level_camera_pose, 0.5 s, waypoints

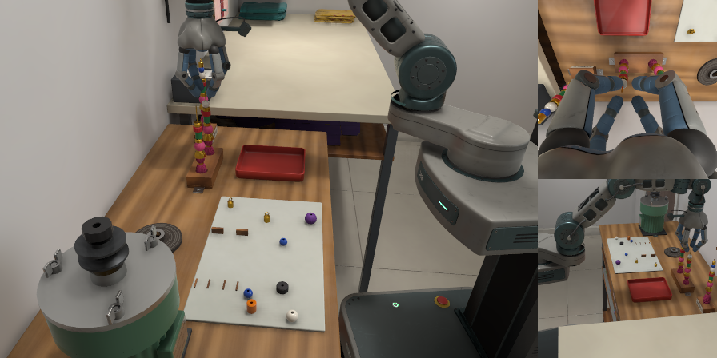R -144 344 950, 0 100 0, -77 0 -64, 28, tips 0 -23 157, 23 0 157, 0 23 158, -23 0 158. Base. Camera 555, 1 53 85, 100 -1 0
R464586488500600500423500436028t500500500i500500500m500500500r500500500 B500500500

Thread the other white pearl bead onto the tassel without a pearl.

R474581461500600500423500436028i501500500
